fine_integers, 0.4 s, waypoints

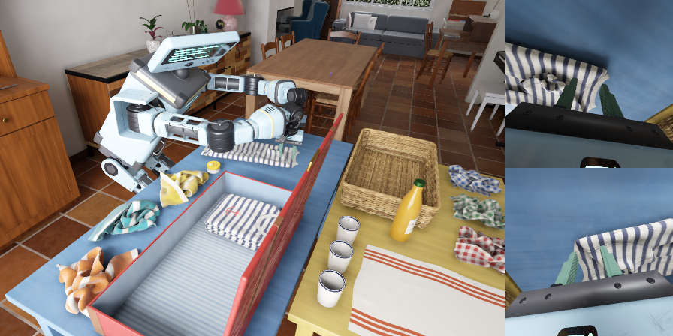R 644 -74 61, 0 12 -99, -100 0 0, 42. L 648 67 65, 0 -12 -99, 100 0 0, 42. Base. Camera 700 -1263 740, -14 83 -54, 98 20 4
64360,-7360,6084,-21624,21601,1350,4185,64773,6689,6541,21607,21627,-1344,4199,0,0,0

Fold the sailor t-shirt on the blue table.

64436,-7031,2158,-21760,21575,1172,4185,64963,6739,2359,21702,21633,-1132,4199,-2,0,1
